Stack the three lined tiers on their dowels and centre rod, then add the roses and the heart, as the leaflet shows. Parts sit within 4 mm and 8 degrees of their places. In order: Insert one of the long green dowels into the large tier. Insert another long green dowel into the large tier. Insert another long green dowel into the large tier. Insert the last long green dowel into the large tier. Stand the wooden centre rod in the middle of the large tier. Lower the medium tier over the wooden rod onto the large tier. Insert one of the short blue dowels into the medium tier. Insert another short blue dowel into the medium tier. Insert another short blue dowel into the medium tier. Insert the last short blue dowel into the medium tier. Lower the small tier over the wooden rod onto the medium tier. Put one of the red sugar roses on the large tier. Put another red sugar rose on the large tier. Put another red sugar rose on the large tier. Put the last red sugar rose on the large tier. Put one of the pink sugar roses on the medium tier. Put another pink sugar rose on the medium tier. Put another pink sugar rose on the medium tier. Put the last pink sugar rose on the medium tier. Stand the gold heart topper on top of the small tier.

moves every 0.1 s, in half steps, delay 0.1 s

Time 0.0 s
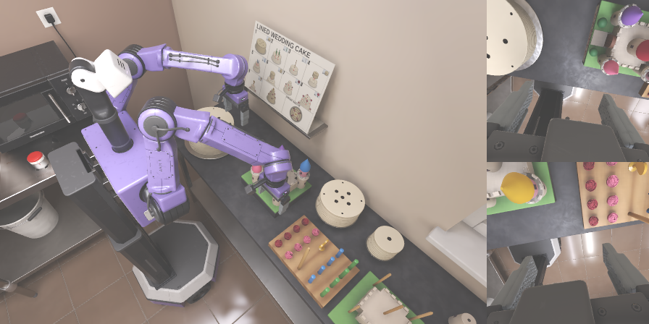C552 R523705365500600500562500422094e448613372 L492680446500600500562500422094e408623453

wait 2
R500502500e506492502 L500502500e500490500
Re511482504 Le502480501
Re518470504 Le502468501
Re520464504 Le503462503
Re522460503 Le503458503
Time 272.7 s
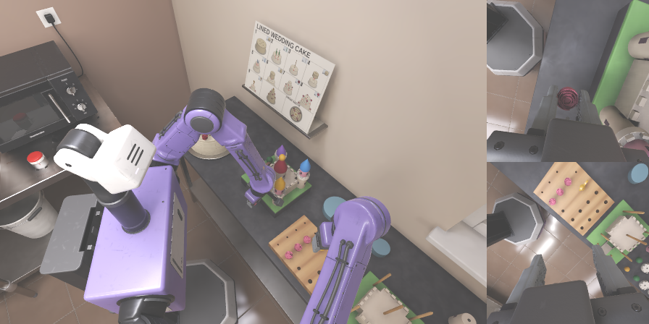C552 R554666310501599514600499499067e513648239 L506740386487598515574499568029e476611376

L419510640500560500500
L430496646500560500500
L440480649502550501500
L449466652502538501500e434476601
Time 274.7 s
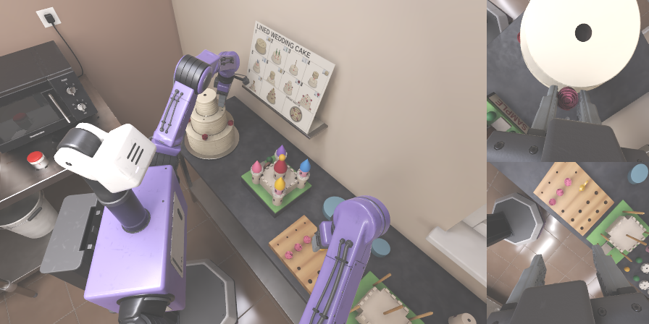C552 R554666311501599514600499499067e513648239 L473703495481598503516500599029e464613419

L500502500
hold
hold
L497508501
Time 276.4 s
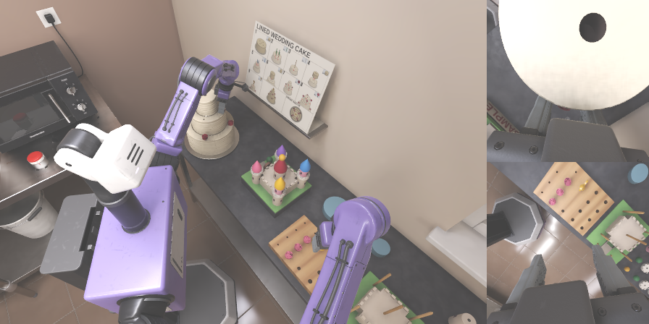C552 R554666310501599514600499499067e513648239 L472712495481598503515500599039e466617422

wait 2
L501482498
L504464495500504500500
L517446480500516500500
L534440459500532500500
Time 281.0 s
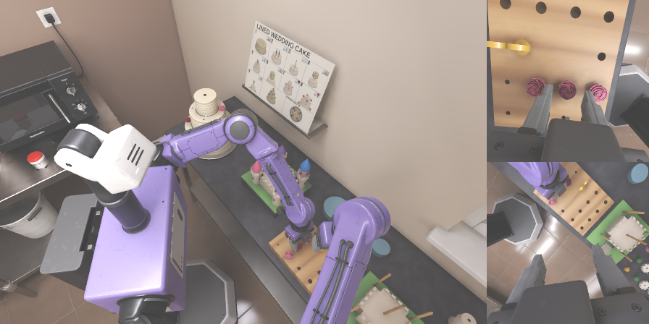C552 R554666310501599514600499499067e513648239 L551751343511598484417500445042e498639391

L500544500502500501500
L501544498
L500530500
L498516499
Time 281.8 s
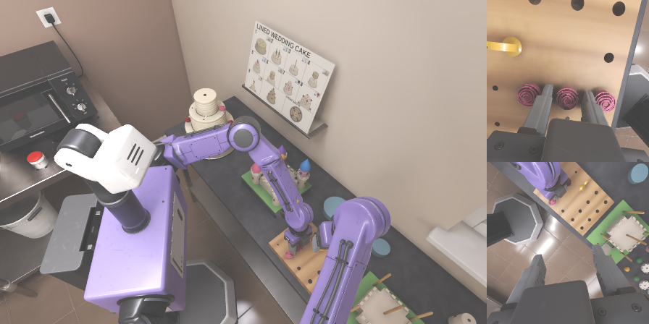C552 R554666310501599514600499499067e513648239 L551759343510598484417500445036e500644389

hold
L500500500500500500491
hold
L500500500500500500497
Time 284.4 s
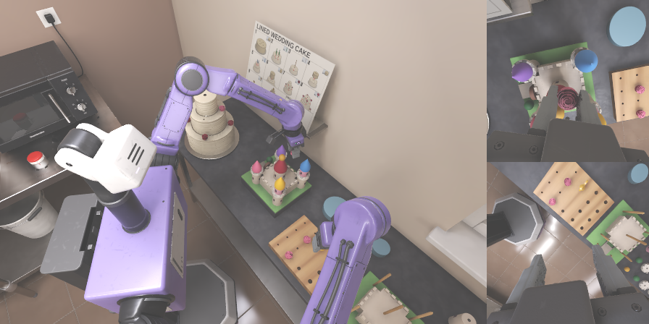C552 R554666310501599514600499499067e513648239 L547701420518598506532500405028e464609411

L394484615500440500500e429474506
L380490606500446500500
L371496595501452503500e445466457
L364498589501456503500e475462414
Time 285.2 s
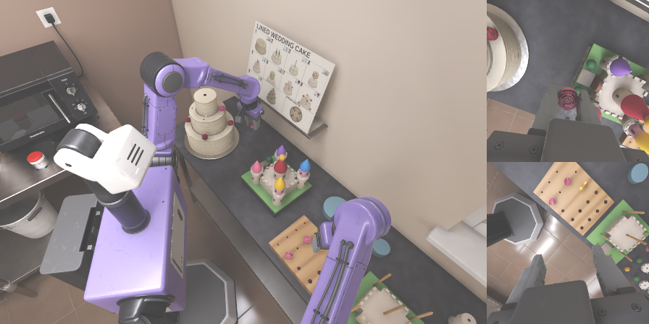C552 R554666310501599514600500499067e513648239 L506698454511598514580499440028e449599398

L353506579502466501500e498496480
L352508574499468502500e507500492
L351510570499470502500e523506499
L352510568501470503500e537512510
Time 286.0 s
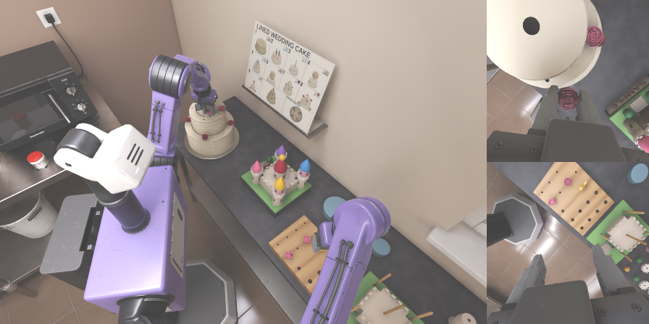C552 R554666310501599514600499499067e513648239 L458701477506598517596499472028e454600397

L468516515e524514518
L488508505e515506507
hold
hold
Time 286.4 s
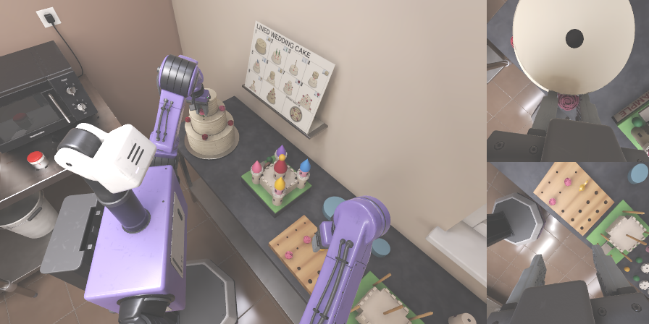C552 R554666310501599514600499499067e513648239 L452704480505598518597500476028e458603401

hold
L500508500
L501516498e513508506
L501526498e517510512
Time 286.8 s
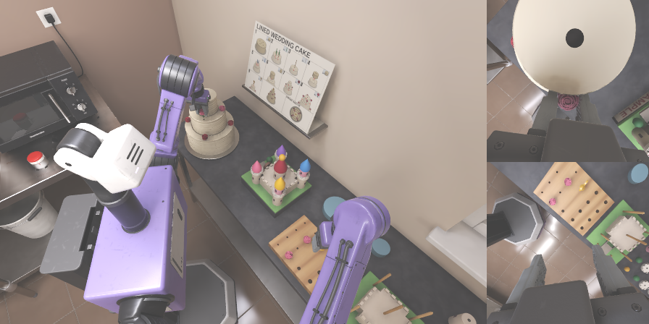C552 R554666310501599514600499499067e513648239 L452704480504598518597500476028e458603401

L501530498e518512514
L500536500e511510518
L498536499e504510520
L498528499e501506515
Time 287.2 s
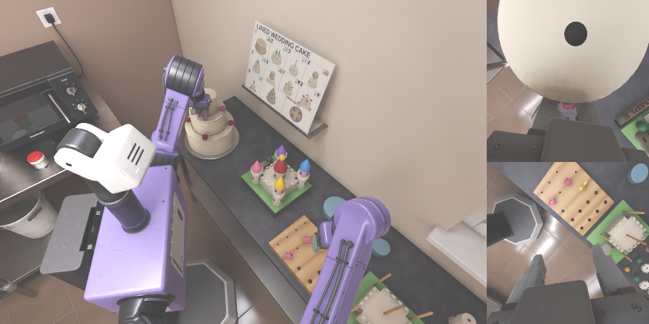C552 R554666310501599514600499499067e513648239 L452710480504598518597500476028e461604404

hold
hold
hold
L500500500500500500511
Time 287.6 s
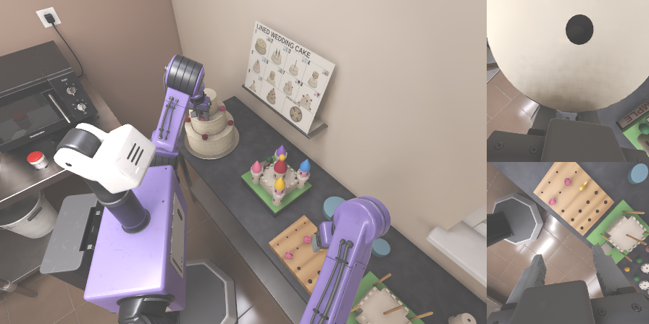C552 R554666310501599514600499499067e513648239 L452712480504598518597500476028e461605406

hold
hold
hold
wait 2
L500482500
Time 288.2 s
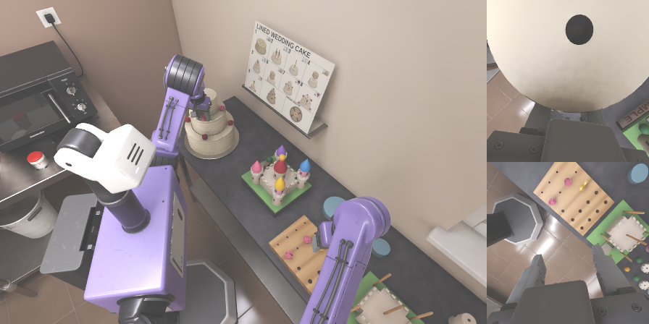C552 R554666310501599514600499499067e513648239 L452712480504598518597500476039e461605406

L503464499500502500500
L513446492500512500500
L528444479500526500500e495484450
L553462460500548500500e507490446
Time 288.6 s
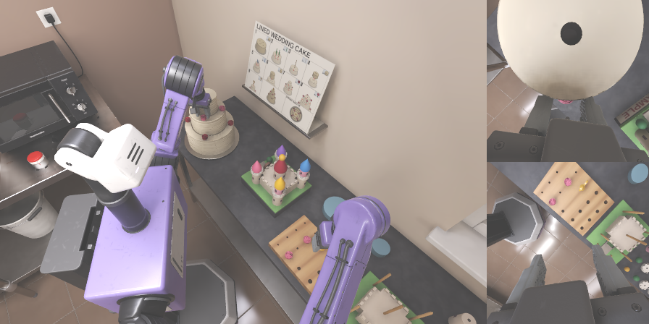C552 R554666311501599514600499499067e513648239 L453707479505598518596500472039e461604403

L575488444500570500500e520496445
L593510433500586500500e514496456
L601522427500594500500e512500462
L604524426499598497500e503498472
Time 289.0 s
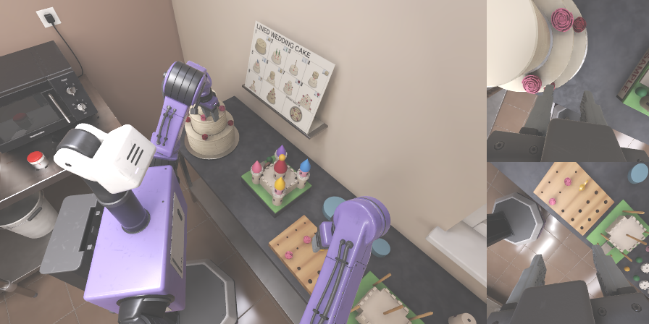C552 R554666310501599514600499499067e513648239 L466704470511598515577501436039e463603394

L601520427499600497500e498498479
L601510427499600497500e503500478
L600502429498600499500e502498480
L600492429498600499500e499498483
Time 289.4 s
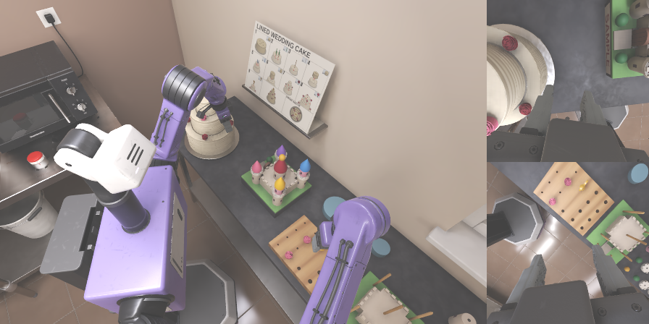C552 R554666310501599514600499499067e513648239 L483707458518598506529500404039e463603389

L600482429498602499500e490494491
L598474431499602497500e487492494
L595468432499602497500
L592466431499602497500
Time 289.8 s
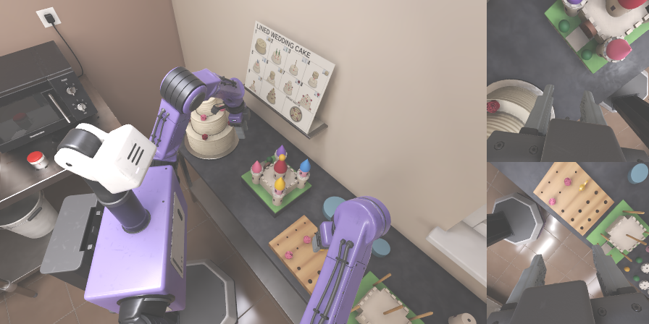C552 R554666310501599514600499499067e513648239 L500704446517598495470500405039e463602386

L590466430498602499500
L588466429498602499500e504502508
L586468429500602500500e513506506
L583472426499602497500e519510506
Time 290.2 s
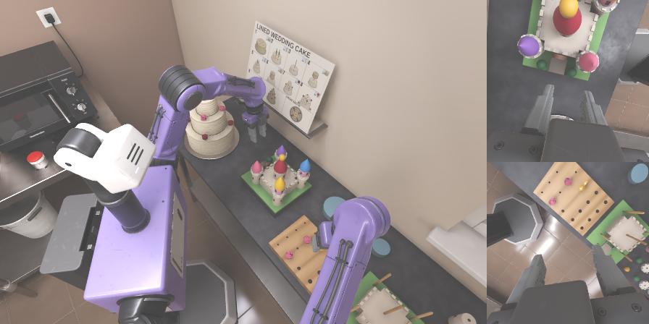C552 R554666310501599514600499499067e513648239 L516699434511598485421499439039e462602387

L579476423499602497500
L576484419498602499500
L574490421498602499500
L569502417498604499500e541524505
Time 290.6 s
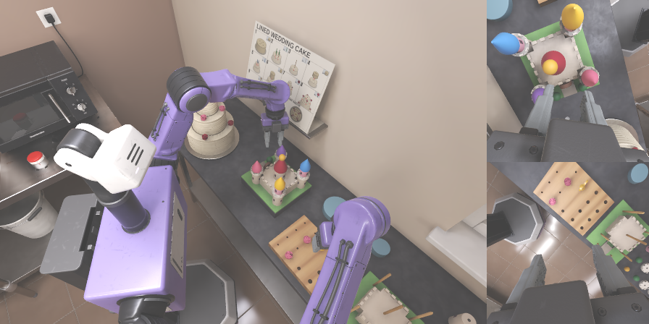C552 R554666310501599514600499499067e513648239 L529695421500598481400500496039e466604388

L565510416498604499500
L560522410500604500500
L557530409500602500500
L553544408498600499500
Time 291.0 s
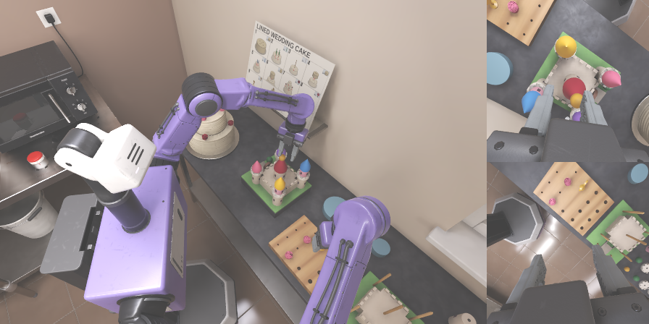C552 R554666310501599514600499499067e513648239 L541697406489598485417499555039e473608389

L549554406498600499500
L543564405498598499500
L541570404499598497500
L538578403499596497500
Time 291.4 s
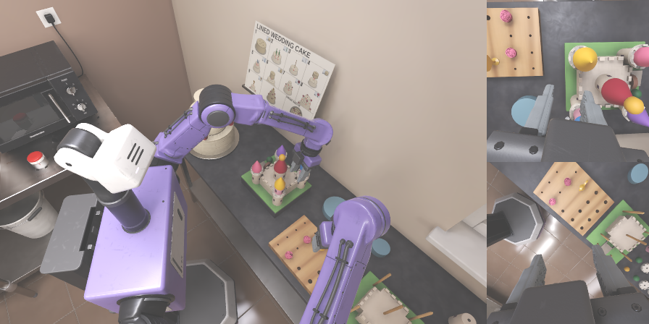C552 R554666311501599514600499499067e513648239 L549706390481598493463499593039e483616386

L533584403498594499500
L529592402500592500500e549566478
L529596404500592500500e549574493
L526602405499590497500e551584506
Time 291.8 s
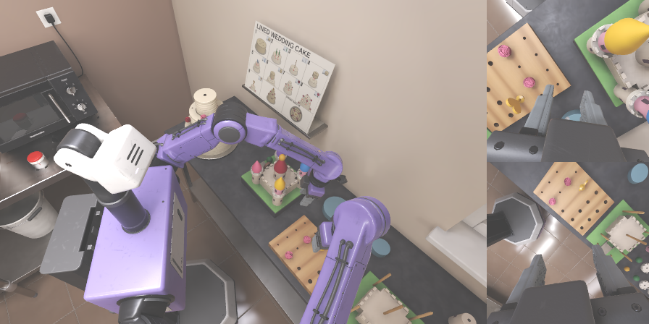C552 R554666310501599514600499499067e513648239 L555721373480598504518500598039e491626381

L526606407499588497500e550598508
L522610411499582497500e546606502
L520608418499574497500e540612492
L513592441499554497500e528592490
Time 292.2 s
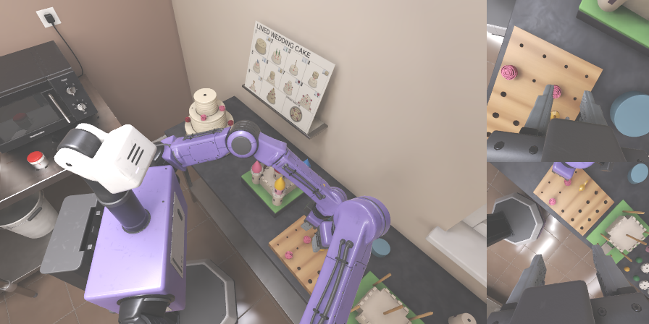C552 R554666310501599514600499499067e513648239 L559739357485598513565500576039e500642381

L507572465501532498500e516572495
L503542484501514498500
hold
hold
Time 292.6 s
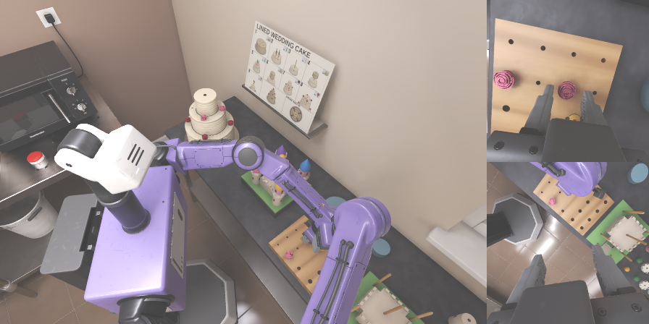C552 R554666310501599514600499499067e513648239 L561750351488598516579500562039e504656380

hold
hold
L500514500
L500530500
L502544501498500499500e504538506
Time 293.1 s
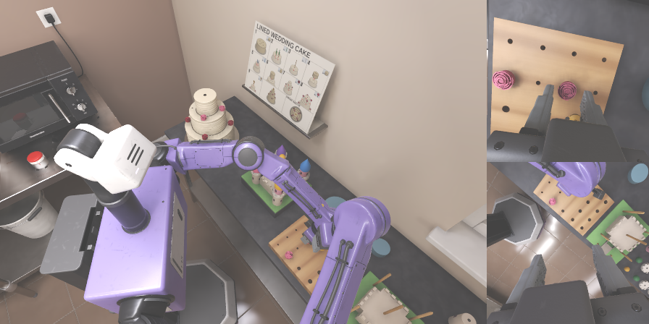C552 R554666310501599514600499499067e513648239 L561751351488598516579500562039e504656380

L502546501e504540508
L501532503
hold
hold
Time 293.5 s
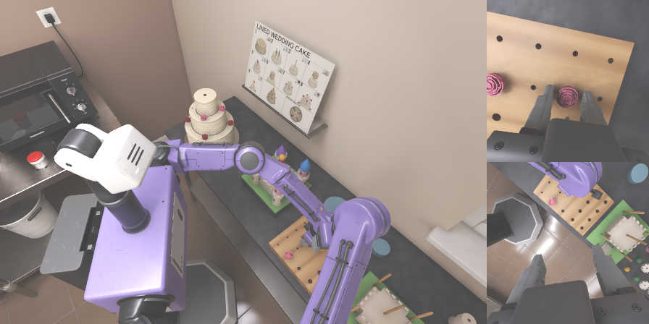C552 R554666310501599514600499499067e513648239 L561758351488598515579500562039e505663380

L500500500500500500497
hold
L500500500500500500490
hold
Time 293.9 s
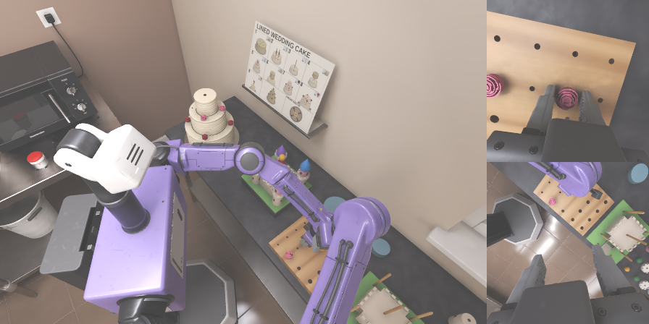C552 R554666310501599514600499499067e513648239 L561759351488598515579500562036e505663380

hold
hold
L500480500
L499458502500498500500
L495418509500492500500
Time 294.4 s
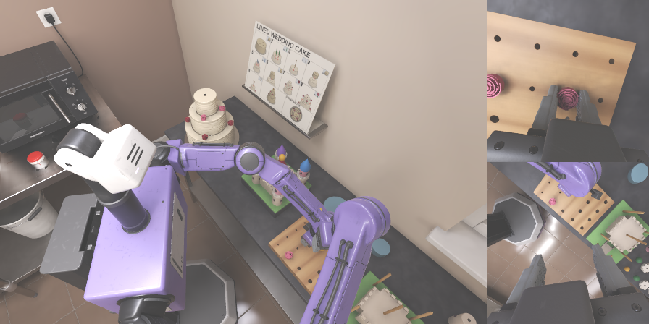C552 R554666310501599514600499499067e513648239 L561758351488598515579500562029e505663380

L486388523500484500500
L474366542500472500497
L462360559499460502500
L453364575499450502500
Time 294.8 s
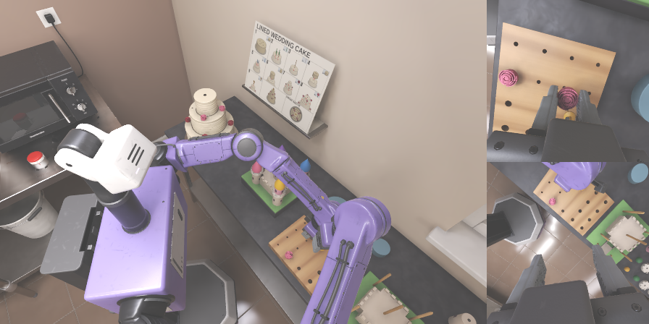C552 R554666310501599514600499499067e513648239 L559742354488598514574500568029e502649386

L448370584499442502500
L445378592499436502500
L444382595499434502500
L443386599501432503500
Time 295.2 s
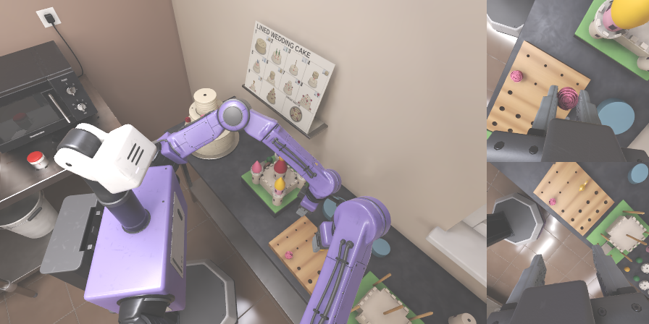C552 R554666310501599514600499499067e513648239 L551719367485598509549500587029e492630399

L442388601501430503500
L443392606501428503500
L445394606499428502500
L447396607499428502500
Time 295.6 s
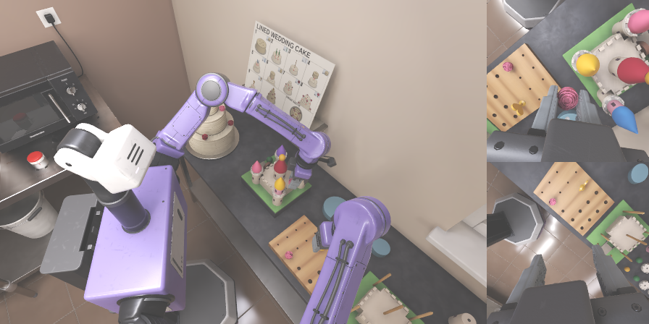C552 R554666310501599514600499499067e513648239 L542700384482598502510500599029e477618410

L448396609501428503500
L452398611501426503500
L455398614501426503500
L463398614499424502500
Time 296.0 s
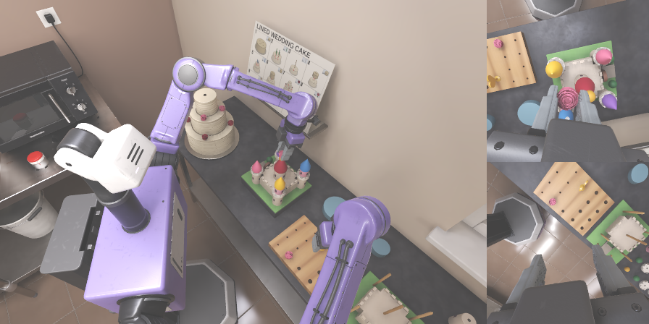C552 R554666310501599514600499499067e513648239 L533682403483598494468501595029e461611418

L470398619501426503500
L478402621501426503500
L484404627501428503500
L486412634502434501500
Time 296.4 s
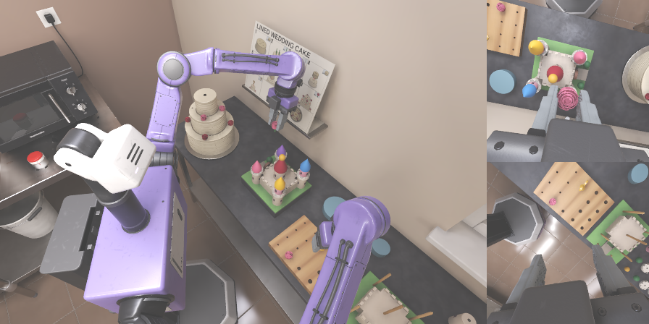C552 R554666310501599514600499499067e513648239 L527665422487598487431501572029e451608419

L482422641502440501500
L466440645502452501500
L448454647502462501500
L426472644502474501500
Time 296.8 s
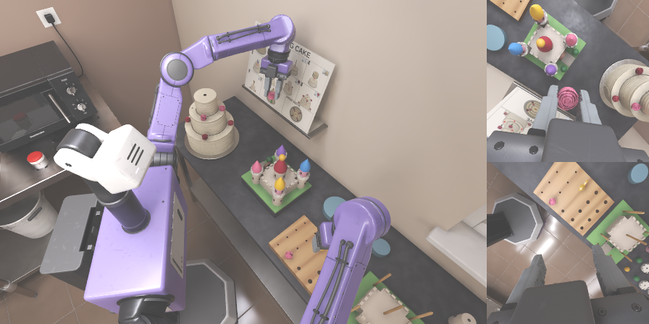C552 R554666310501599514600499499067e513648239 L524651445492598483410501543029e452609421

L407482638502482501500
L393494630500488500500
L387500623500490500500
L382512620499492502500e469520532
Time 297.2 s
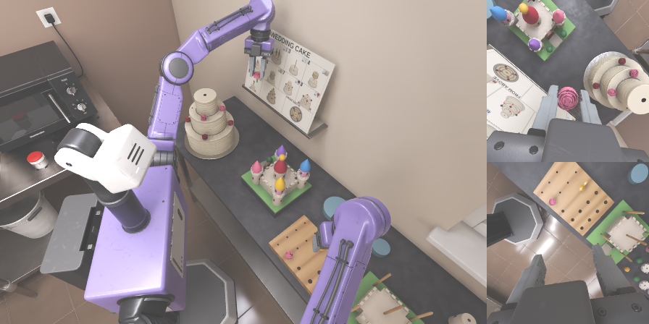C552 R554666311501599514600499499067e513648239 L510647469495598482405501531029e448614428

L380522617501494503500e481514519
L380534611501496503500e491512514
L382544607502496501500e497516516
L383560601e502522521
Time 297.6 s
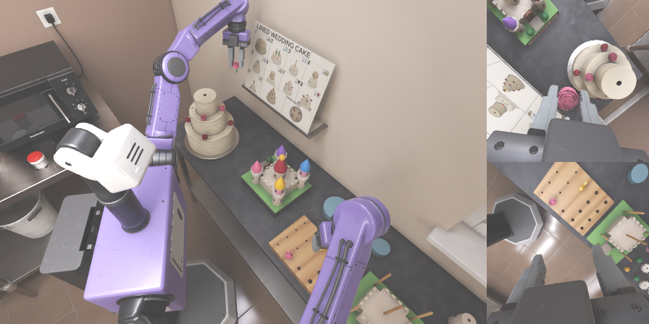C552 R554666311501599514600499499067e513648239 L490651489496598481404501527029e444617433

L389576597e505528525
L398596587e511532525
L408612576503498503500e514534528
L423630563e511536525
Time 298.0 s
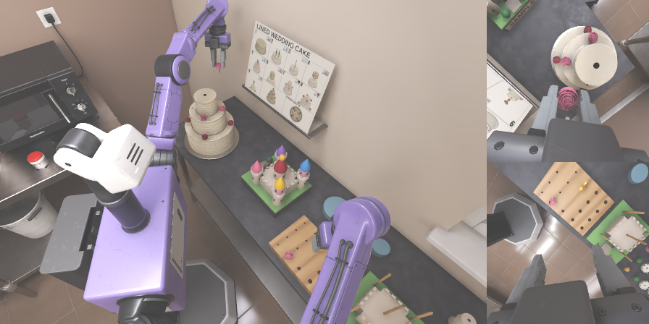C552 R554666310501599514600499499067e513648239 L471663505496598481403501526029e444621437

L438640549e504536527
L455644536502500501500e503536524
L469636524
L483616513
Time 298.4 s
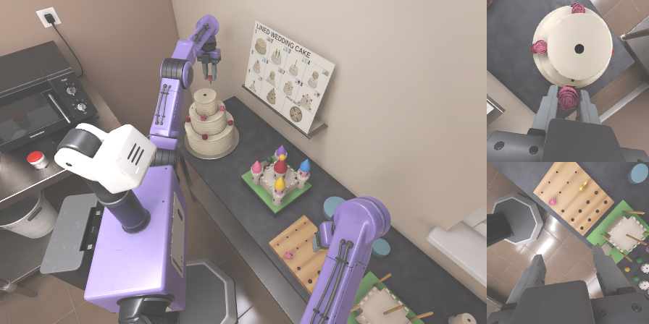C552 R554666310501599514600499499067e513648239 L460686514496598481403501525029e445628442

L491590508
L497554503
hold
hold
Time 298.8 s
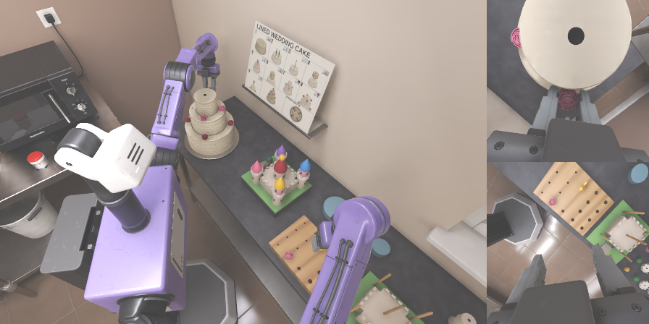C552 R554666311501599514600499499067e513648239 L457703516495598481403500525029e446632445

hold
hold
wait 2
L499508497
L497516497
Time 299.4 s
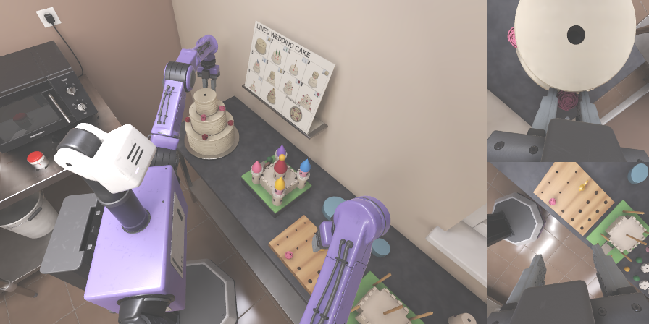C552 R554666310501599514600499499067e513648239 L457704516496598482403500525029e446632445

L495524496
L496528499
L498534499
L500538500
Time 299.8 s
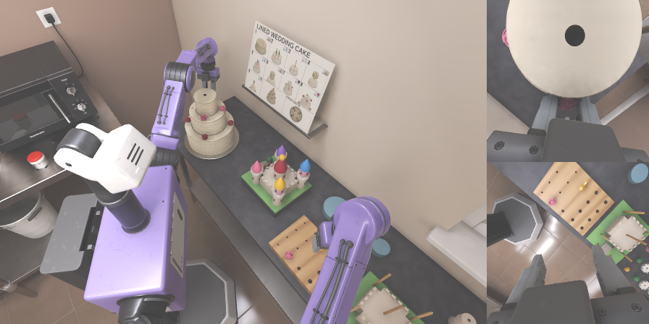C552 R554666310501599514600499499067e513648239 L457707515496598482403500525029e446633445

L500530500
hold
hold
hold
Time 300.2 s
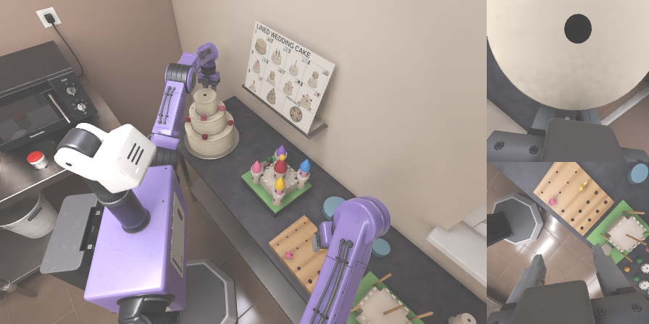C552 R554666311501599514600499499067e513648239 L457712516496598482403500525029e446635446

L500500500500500500510
hold
hold
hold
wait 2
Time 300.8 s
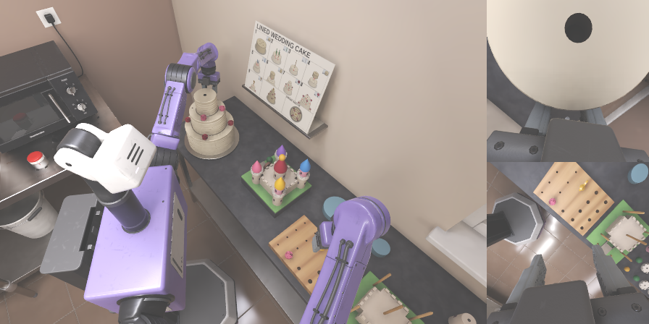C552 R554666310501599514600499499067e513648239 L457712516496598482403500525039e446635446

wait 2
L500482500
L499460502
L493424515
L483400526
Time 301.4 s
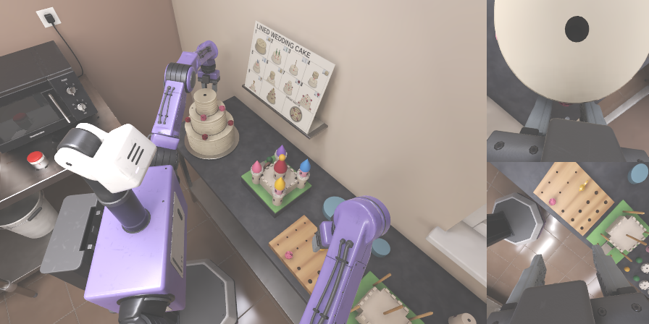C552 R554666311501599514600499499067e513648239 L457709516496598482403500525039e446634446

L474390521
L466396502e484478491
L459410464e501432458
L454422433e518404430
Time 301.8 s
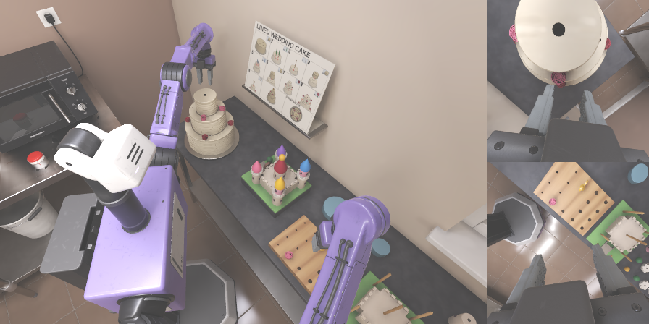C552 R554666311501599514600499499067e513648239 L452691519496598482403500525039e442633446

L457446423e520408425
L466468436e513434439
L478490464
L490502486
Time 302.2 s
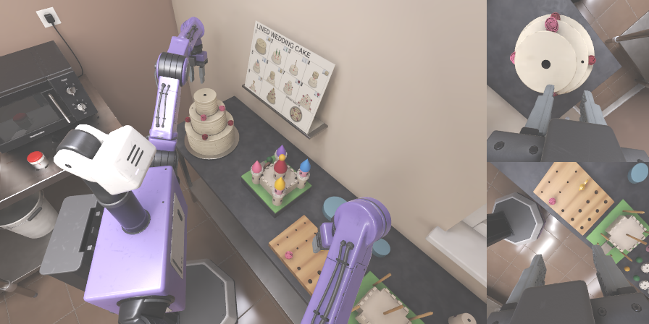C552 R554666310501599514600499499067e513648239 L446682507496598483403500525039e445619435

hold
hold
L501498498
hold
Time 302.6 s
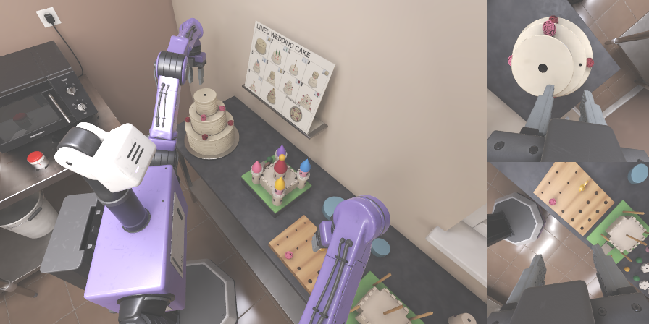C552 R554666311501599514600499499067e513648239 L445683506496598482403500525039e445617433

hold
hold
L500500500
hold
